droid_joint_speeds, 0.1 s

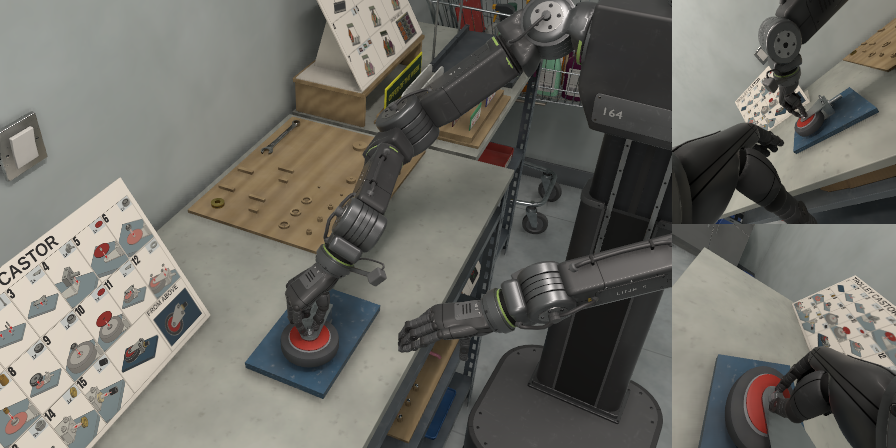R joints 39 41 -40 74 22 -66 56, 619 -380 71, 0 -1 -100, 84 -54 0, 2, tips 13 29 105, 15 49 106, 5 38 59, -8 34 52, -18 34 48. L joints 75 1 -103 56 104 -18 -23, 589 -168 116, 12 -27 -96, -41 87 -29, 81, tips 13 10 103, 18 -89 104, 3 -90 105, -11 -90 102, -24 -88 86. Torso joints 834. Base. Camera 1316 101 938, -68 -41 -61, -52 85 0

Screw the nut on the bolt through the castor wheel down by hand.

[0.00, 0.00, 0.00, -0.01, 0.00, 0.00, 0.00, 1.00, 0.000, 0.000, 0.000, 0.000, 0.000, 0.000, 0.000, 0.000, 0.000, 0.000, 0.000, 0.000, 0.000, 0.000, 0.000, -0.01, 0.00, 0.01, -0.01, 0.01, 0.00, -0.01, 0.00, 0.000, 0.000, 0.000, 0.000, 0.000, 0.000, 0.000, 0.000, 0.000, 0.000, 0.000, 0.000, 0.000, 0.000, 0.000, 0.000, 0.000, 0.000, 0.00]
